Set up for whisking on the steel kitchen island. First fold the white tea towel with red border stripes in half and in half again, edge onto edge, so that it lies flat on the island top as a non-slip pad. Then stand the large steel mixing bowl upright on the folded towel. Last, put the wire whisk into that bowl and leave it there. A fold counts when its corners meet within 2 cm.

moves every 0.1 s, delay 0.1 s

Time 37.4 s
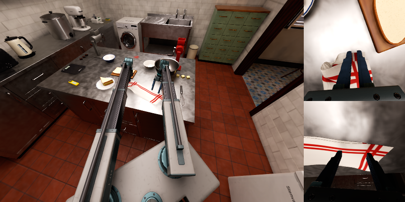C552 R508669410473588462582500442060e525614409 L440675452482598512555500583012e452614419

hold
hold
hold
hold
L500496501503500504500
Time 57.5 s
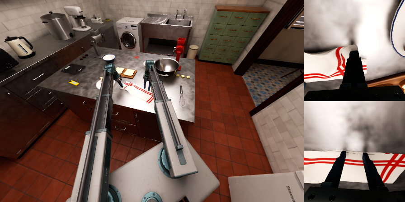C552 R488675423487598482582500442040e500614410 L426675432513598518418500558000e423614397

hold
hold
R499500501500500499497
hold
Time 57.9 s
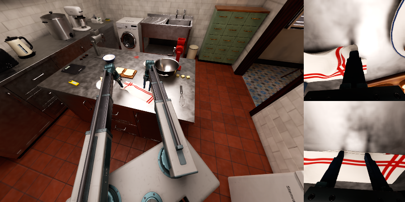C552 R488675423487598482582500442047e500614410 L426675432513598518418500558000e423614397

hold
R499500500
hold
hold
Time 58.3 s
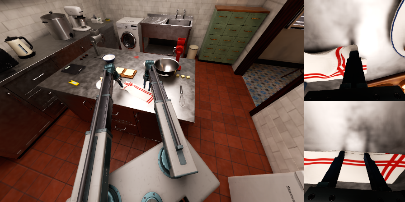C552 R488675423488598482582500442047e500614410 L426675432513598518418500558000e423614397

R499500501500500500503 L500500499501501500500
L500500500
L497500502501500500500
L494500504
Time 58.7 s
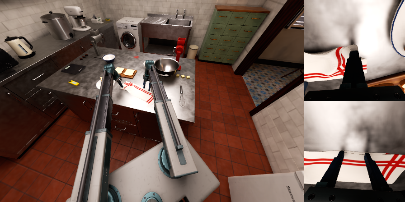C552 R488675423488598482582500442050e500614410 L426675432514597519419500558000e422614396

L491500507
L490500508
L490500508
L490500508
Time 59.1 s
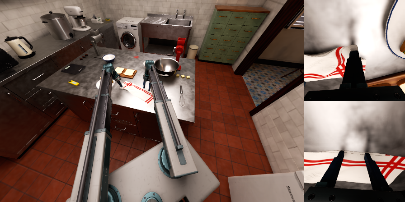C552 R488675423488598482582500442050e500614410 L423675434514597518419501558000e419614398

L492500506
hold
hold
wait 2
R500497500496500503500 L496497502505500498500
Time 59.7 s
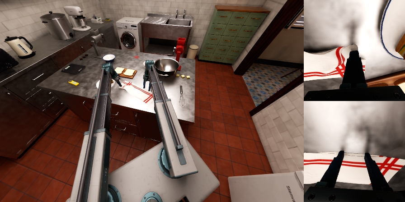C552 R488675423488598482582500442050e500614410 L422675435514597518419501558000e418614399

R500494500492500506493 L497493502510500494536
R499491498491500507500 L501487501514500491500
R499489493491500507500 L506481501516500489500
R500488493492500506500 L513479506516500490500
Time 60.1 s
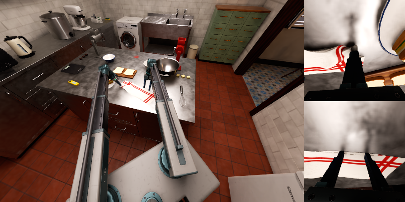C552 R488673421478593470582500442050e505614415 L423671435526590535419501558007e413614389

R500490497493500505500 L520481512513500492500
R500492500495500503500 L531488516507500495500
R500494499497500502500 L538494518
L540499517499500501500
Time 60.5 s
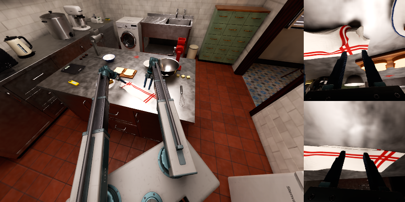C552 R488670421474589463581500442043e508614419 L435666442532583545419500558036e420614389

L537501512498500502500
L527502507497500502500
L516502502497500502500
L507501500
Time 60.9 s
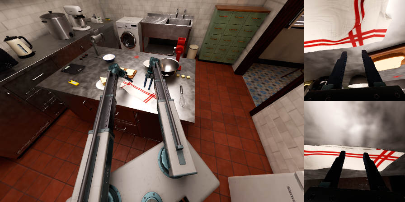C552 R488670421473589463581500442043e508614419 L447668446530586542419500558036e432614395

hold
L500498499500500500500
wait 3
L501502498497500502512
L502506499494500505500
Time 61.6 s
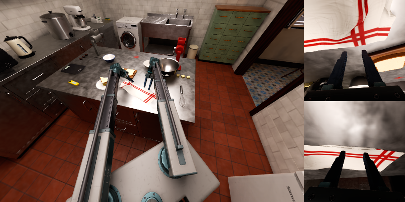C552 R488670421473589463581500442043e508614419 L448669446528587540419500558036e434614396

L504509500491500507500
L504510499489500508500
L503507499490500507500
L503504499493500505500
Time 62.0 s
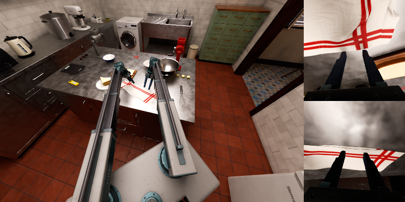C552 R488670421473589463581500442043e508614419 L450673446520594528419500558048e440614404

hold
L500498499499500501500
hold
hold
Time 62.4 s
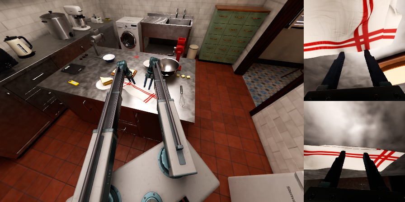C552 R488670421473589463581500442043e508614419 L450674446516596524419500558048e442614406

L500499498498500501500
L500499498497500501500
L500500499497500502500
L500500499497500502500
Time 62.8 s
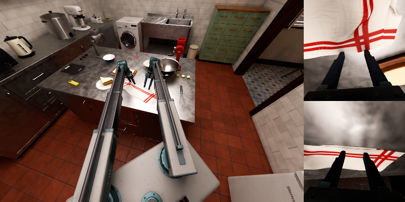C552 R488670421473589463581500442043e508614419 L450675446515597521419500558048e443614408

L500500499497500502500
hold
L500500499499500501500
hold
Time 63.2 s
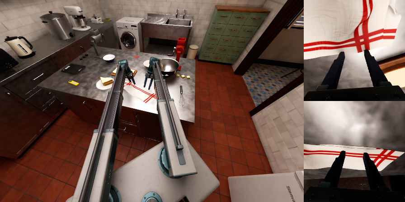C552 R488670421473589463581500442043e507614420 L450675447513597518418500558048e444614411

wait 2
L502500498499500500490
L504500496499500500490
L507500494499500501490
L509500493
